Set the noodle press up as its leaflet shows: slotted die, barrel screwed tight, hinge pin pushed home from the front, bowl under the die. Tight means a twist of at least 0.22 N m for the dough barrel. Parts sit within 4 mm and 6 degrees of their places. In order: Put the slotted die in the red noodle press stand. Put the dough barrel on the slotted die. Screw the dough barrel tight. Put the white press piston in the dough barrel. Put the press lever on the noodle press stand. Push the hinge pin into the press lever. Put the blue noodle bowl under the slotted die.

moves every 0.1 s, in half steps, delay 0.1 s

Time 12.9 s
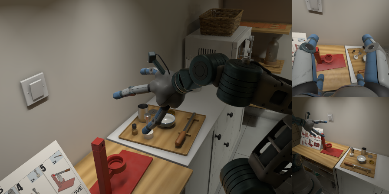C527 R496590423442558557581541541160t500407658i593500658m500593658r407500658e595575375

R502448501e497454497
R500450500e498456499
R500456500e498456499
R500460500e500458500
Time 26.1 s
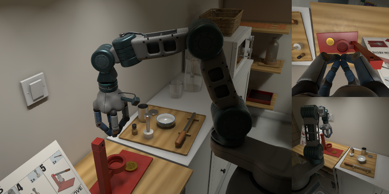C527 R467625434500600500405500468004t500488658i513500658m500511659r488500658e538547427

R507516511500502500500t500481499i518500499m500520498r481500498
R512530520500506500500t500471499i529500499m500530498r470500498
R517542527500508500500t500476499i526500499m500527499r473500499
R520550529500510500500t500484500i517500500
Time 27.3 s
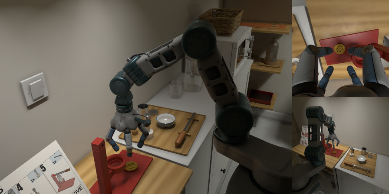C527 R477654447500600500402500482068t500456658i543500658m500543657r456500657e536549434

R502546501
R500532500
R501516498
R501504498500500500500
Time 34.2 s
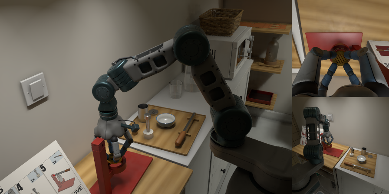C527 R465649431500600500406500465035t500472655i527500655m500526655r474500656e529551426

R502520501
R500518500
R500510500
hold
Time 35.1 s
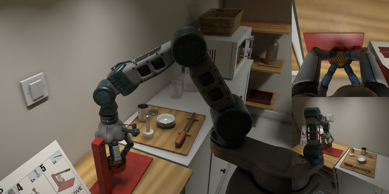C527 R465653431500600500406500465035t500472655i527500655m500526655r474500656e527551426

Rt500487502i513500502m500515502r485500502
R500494500
R500478500t500496501m500506501r494500501
R500458500
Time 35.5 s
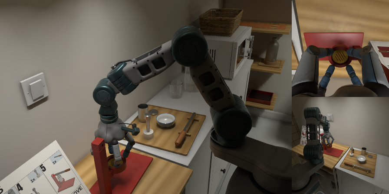C527 R465651431500600500406500465061t500460657i539500657m500539657r461500657e528551426

R500452500
R500458500t500501500
R500476500
hold
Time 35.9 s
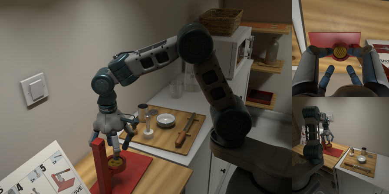C527 R465642431500600500406500465062t500460658i540500657m500540657r460500658e531549426

hold
hold
R506498518505500509500t500494500i505500500m500505500r494500500
R512496539510500519500
R520494555516502528500t500495500i505500500r495500500
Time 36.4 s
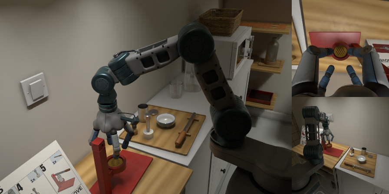C527 R465642434496600502406497465066t500457658i542500657m500542657r458500658e536547426

R523494560517502532500
R522494565519500534500
R523494570520500532500
R525494580519502531500
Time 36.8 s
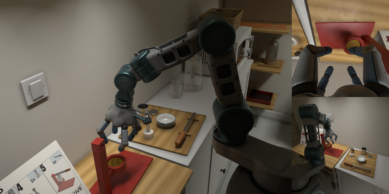C527 R469641447473595515409479464072t500454658i546500657m500545657r455500658e551544429

R526494588520502529500e558494527
R525492598519502524500e544498528
R526492604517504514500
R523492604514504509500
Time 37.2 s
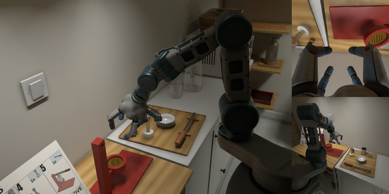C527 R473639464457586526413468462072t500454658i546500657m500545657r455500658e559543433

R522494606510504503500
R523496607508506499500
R522496606507506495500
R522498606502506491500
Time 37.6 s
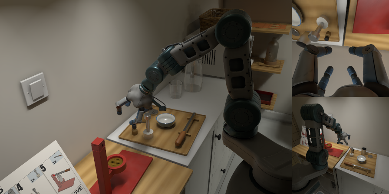C527 R478638487455582534413469462072t500454658i546500657m500545657r455500658e561544440

R523502607497504487500
R522506606488504483500
R518506601481506479500
R516508588476506475500
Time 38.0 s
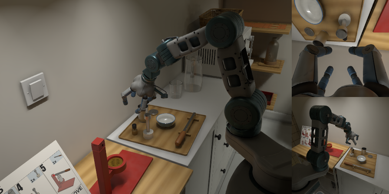C527 R483639512466589532409477466072t500454658i546500657m500545657r454500658e554549454

R513508578475504474500
R511508569475502474500
R509510564475502477500
R510512554478504479500
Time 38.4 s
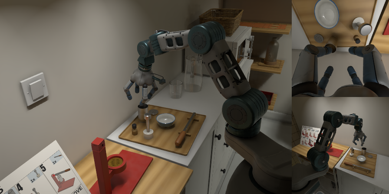C527 R486640526483597517405488471072t500454658i546500657m500545657r454500658e546558466

R509516546481504482500
R504518539484502484500
R503534528490502490500
R501552514495502493500
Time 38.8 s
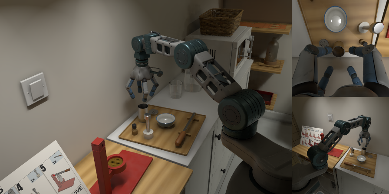C527 R489645537498600501403498474072t500454658i546500657m500545657r454500658e535582481

R499540504
hold
hold
hold
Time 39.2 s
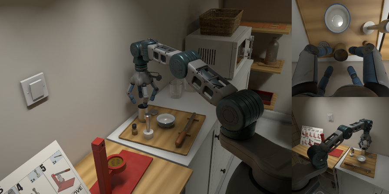C527 R489651538500600500403500475072t500454658i546500657m500545657r454500658e533585481

R498528499
R498554499
R498556499500498500500
R498538499
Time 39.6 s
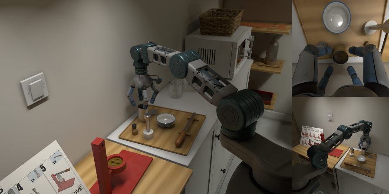C527 R489657538500600500403500475072t500454658i546500657m500545657r454500658e533586482

R498520499
hold
hold
hold
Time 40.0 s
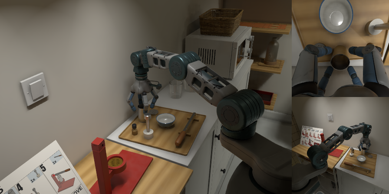C527 R488662538500600500403500474072t500454658i546500657m500545657r454500658e533587482

Rt500505500i495500500m500495500r506500500
hold
Rt500505500
Rt500505500i495500500m500495500r506500500
Rt500505500i495500500m500496500r505500500
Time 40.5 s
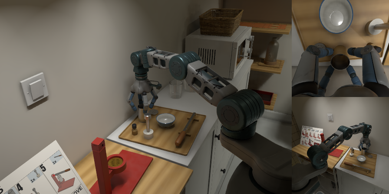C527 R488662538500600500403500474061t500460658i541500657m500540657r461500658e533587482

Rt500505500m500496500r506500500
Rt500505500i495500500m500496500r506500500
Rt500505500i495500500m500496500r501500500
Rt500500499m500496500
Rt500505498i494500498m500494498r509500497
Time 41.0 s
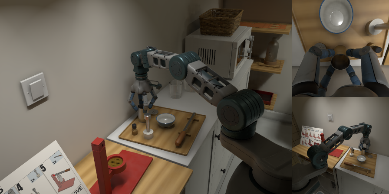C527 R488662538500600500403500474052t500464657i535500658m500535658r464500658e533587482

Rt500515494i480500492m500479492r525500490
Rt500524490i467500484m500467484r537500482
R500496500t500526488i464500481m500464481r539500479
R500474500t500525489r538500480
R500450500
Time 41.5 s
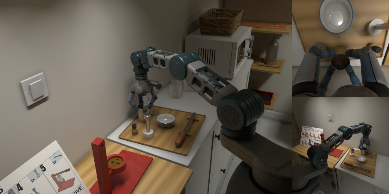C527 R488662538500600500403500474048t500467657i534500657m500534657r467500657e533587482

R500440500
R501444498
R501466498
hold
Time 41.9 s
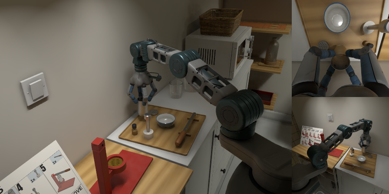C527 R488651538500600500403500474048t500467657i534500657m500534657r467500657e533585481

hold
hold
R496492486508500506500
R491484470514498514500
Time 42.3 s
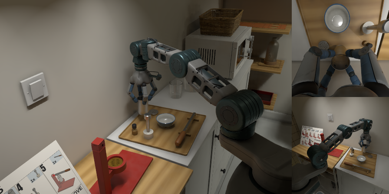C527 R488650538499600500403500474048t500467657i534500657m500534657r467500657e533584481

R489476450520496519500
R487474440524494525500
R485474433525494526500
R487472430525494526500
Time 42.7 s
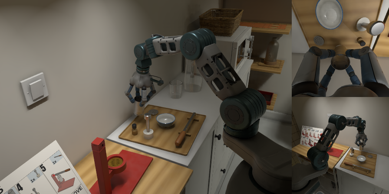C527 R485645526481596518406487470048t500467657i534500657m500534657r467500657e545558466

R485472423525494526500e557442428
R483472414527492524500e555452426
R482472402523490522500
R480474395516490518500
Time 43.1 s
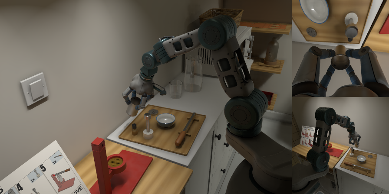C527 R481639509463586534411477461048t500467657i534500657m500534657r467500657e556547450

R480476393508488512500
R480478393503488505500
R480480393499488502500
R478480391497486497500
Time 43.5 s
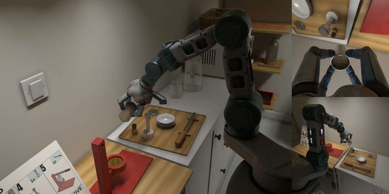C527 R476635486454582534416473453048t500467657i534500657m500534657r467500657e562543439

R480480393494486495500
R481480391492488491500
R478478394490488484500
R474478396486488476500
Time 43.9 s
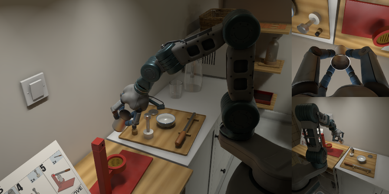C527 R473631465456585527419475447048t500467657i534500657m500534657r467500657e564543433

R475480407483488470500
R476482418483490468500
R479484428482492465500
R478486433482492465500
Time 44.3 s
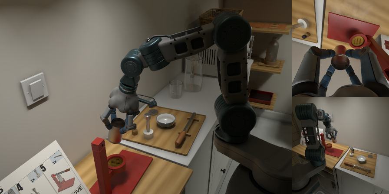C527 R468627444477596513419488443048t500467657i534500657m500534657r467500657e552543428

R478496438482492465500
R481508441483492468500
R486530457486494476500
R492552481
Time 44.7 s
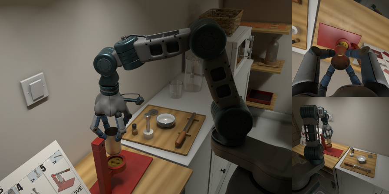C527 R465629432499600501421500439048t500467657i534500657m500534657r467500657e536547426

R500544497t500523490m499465481
R502520501
R502502501500500500500
hold
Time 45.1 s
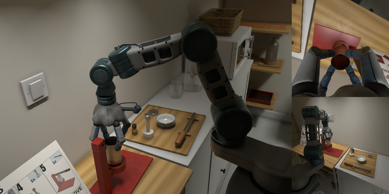C527 R465635431500600500421500439048t500467657i534500657m500534657r467500657e534548426

hold
R500502500
R500508500
R502512501
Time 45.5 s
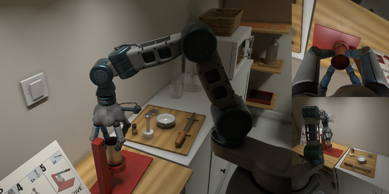C527 R465636431500600500421500439048t500467657i534500657m500534657r467500657e533549426

R502510501500502500500
R500506500500524500500
R499506502500556500500t500521492i467499484m499468484r534499483
R499506502500576500500t500510497i484500494m500485494r516500494
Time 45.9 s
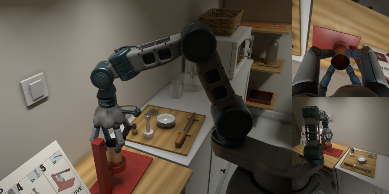C527 R465638431500600500411500455048t500466657i534500657m500533657r467500657e533549426

R499506502500580500500t500499500i501500500m500501500r499500500
R499506502500558500500t500498500i502500500m500502500r498500500
R499506502500526500500
R499504502
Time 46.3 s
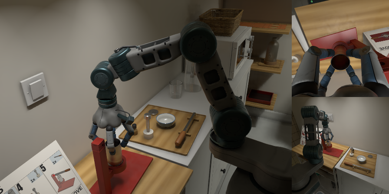C527 R465638431500600500400500493053t500464657i536500657m500536657r465500658e533548425

hold
Rt500499500i501500500m500502500r498500500
R500502500495500506500t500497500i503500500m500503500r496500500
R502504501489500514500t500496500r497500500
R505504504484500523500t500497499
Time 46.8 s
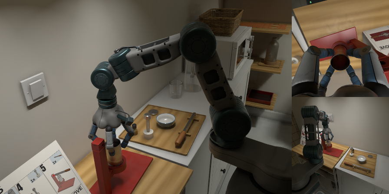C527 R465639431497600498400497494057t500461657i538500657m500538657r462500658e535548426

R506506505479500529500t500499500m500501500r497500500
R507506504477500531500i501500500m500502500
R507506504477500531500i498500500m500499501r503500500
R504506501480500528500t500504501i496500501m500497501
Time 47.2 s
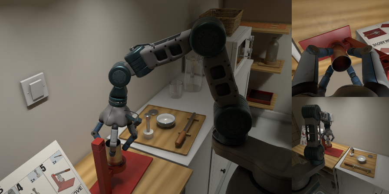C527 R465640432480597486402479495061t500460657i540500657m500539657r460500658e542546431

R503504503485500521500i496500500
R502502501487506510500t500501500i498500500m500498500
R500500500488518498500t500505498i492500497m500491497r509500497
R500500500482546488500t500509497i485500495m500484494r515500495
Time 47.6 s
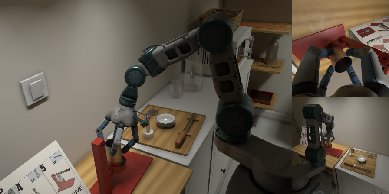C527 R466640432466591475406465502058t500461658i538500658m500538658r463500658e548545435

R500500500470578480500t500509497r515500495
R500500500463596475500t500509497i484500494m500485495r515500495e500498497
R500500497462600474500
R500500497459600474500m500487496
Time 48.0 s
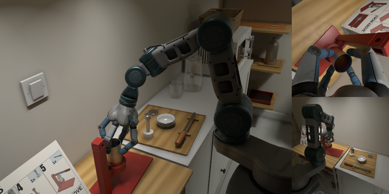C527 R466641432466591476416481551052t500464657i538500658m500534656r466500656e547545434

R497500497458600476500i481500493
R497500497458600476500m501488496
R497500497458600476500
R497502497459600477500i479500492m501489496r515500495
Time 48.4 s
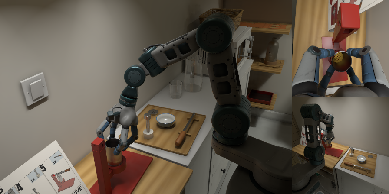C527 R466640432467591477473514595050t500464656i538500658m500533656r465500656e547544432

R498502499459600477500t500509497m501489496r517500494
R498500499458602476500t500511496m501487496r519499493
R498502499456602474500i483499494m501487497r518499494
R497504497458600476500t500506498i493500498m500494499r508500498
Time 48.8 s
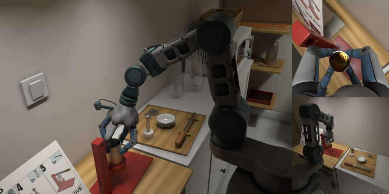C527 R466640432466591477555539574053t500461657i534500656m500533655r465500657e546544428

R496504499458600476500t500501500i502500501m500500501r499500500
R496502499467574483500t500499500i504500501m500502500r497500500
R496502499482536493500t500496500i506500501m500504500r495500500
R497502500503484505500i505500500
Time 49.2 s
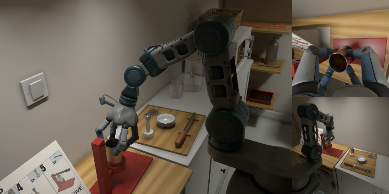C527 R466640432466591476589539522057t500460657i536500657m500536656r463500657e544544426

R498502499524434518500t500498500
R500502500534408525500
R500500503537402528500
R499500502537402528500
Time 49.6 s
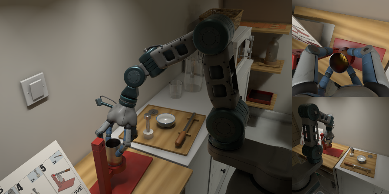C527 R466641431466591475565542564063t500457657i541500657m500540656r460500657e545544429

R500500500538402526500i501500500r498500500
R500500500538402526500t500499500i502500501m500501501e508502519
R500500500538400526500m500502501r498500500
R502498501538400526500m500503502r498500500
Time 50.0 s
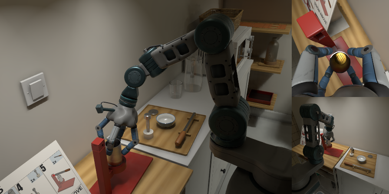C527 R465641432465591476496525597064t500457657i542500657m500540656r458500657e546544432

R500500500538402526500i501500500m500503501
R500500500537402525500i501500500
R502500501537402525500
R500500500537402528500m500501500
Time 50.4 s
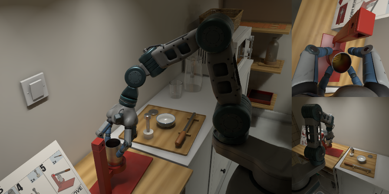C527 R466641432466591476430493571067t500456657i543500657m500543657r457500658e547545434

R500500500537402528500
R500500500538402526500
R500500500538402526500
R500500500538402526500
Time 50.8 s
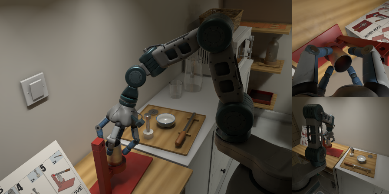C527 R465641432465591475406465502068t500456657i543500657m500543657r457500658e548545436

R500498500538402526500
R500500500538402526500
R501500498538402526500
R500500500538402526500
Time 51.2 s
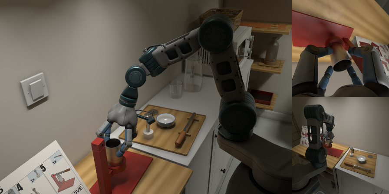C527 R465641432466591475440459432068t500456657i543500657m500543657r457500658e549546438

R500500500538402526500
R500500500538402526500
R502498501538402526500t500502500i498500500m500499500r503500500
R502500501538402526500t500505500i495500500m500496500r505500500
